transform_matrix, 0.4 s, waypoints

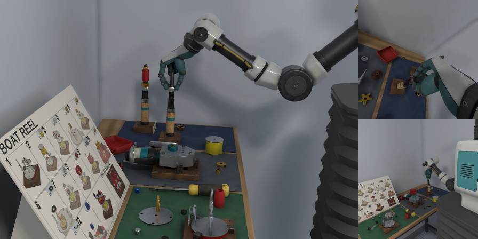R 622 -237 994, 0 0 -100, 97 -24 0, 17, tips 14 29 124, 23 62 125, 6 61 125, -10 43 56, -22 42 51. Base. Camera 368 1145 1334, 15 -94 -31, -98 -17 4
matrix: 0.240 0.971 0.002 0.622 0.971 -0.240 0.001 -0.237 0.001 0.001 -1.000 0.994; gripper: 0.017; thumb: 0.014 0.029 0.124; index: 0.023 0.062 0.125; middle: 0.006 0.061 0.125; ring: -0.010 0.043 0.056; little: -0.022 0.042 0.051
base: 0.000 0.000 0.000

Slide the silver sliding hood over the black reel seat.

matrix: 0.240 0.971 0.002 0.622 0.971 -0.240 0.000 -0.239 0.001 0.002 -1.000 0.991; gripper: 0.003; thumb: 0.014 0.039 0.121; index: 0.023 0.058 0.124; middle: 0.006 0.056 0.123; ring: -0.010 0.044 0.056; little: -0.021 0.042 0.051
